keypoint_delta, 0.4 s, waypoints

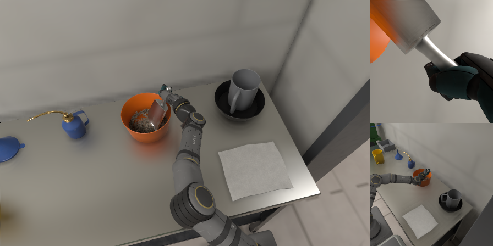R -55 782 664, 9 33 94, -93 -32 20, 0, tips 34 70 71, 16 34 53, 3 38 58. Camera 963, 0 84 54, 100 0 0

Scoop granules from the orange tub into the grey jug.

R480522498548524475550527484t500500500i500504497m500503498
